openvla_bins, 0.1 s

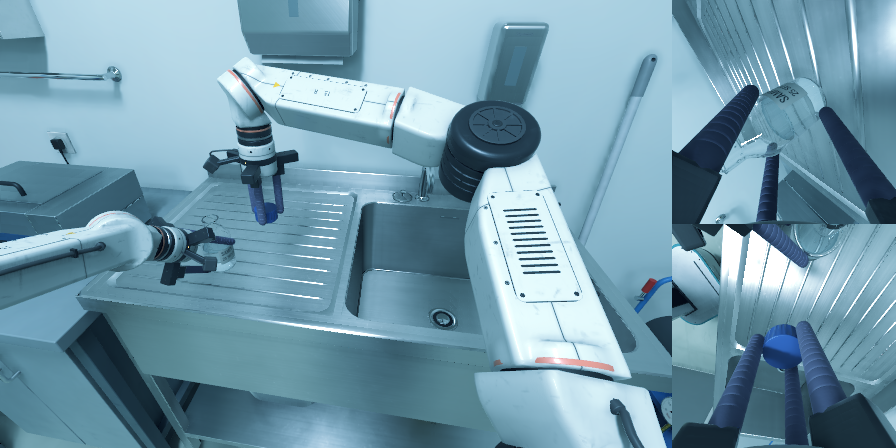R -150 -25 675, 0 83 56, -84 -30 45, 46. L -290 57 739, 24 13 96, -20 98 -8, 82. Camera 804, 0 -83 -56

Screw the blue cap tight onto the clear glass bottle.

116 122 126 128 122 124 75 128 128 128 128 128 128 149
